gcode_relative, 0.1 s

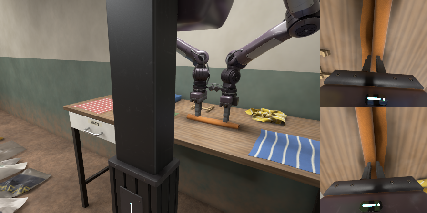R 435 -74 886, 0 -1 -100, 100 0 0, 14. L 435 73 886, 0 0 -100, -100 0 0, 14. Base. Camera -460 -284 1202, 80 53 -28, 56 -83 0

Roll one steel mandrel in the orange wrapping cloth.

T1 G91 G1 X4.2 Y0.1 Z0.1
T2 G91 G1 X3.5 Y0.6 Z0.1 A0.0 B0.0 C0.0 S13.8
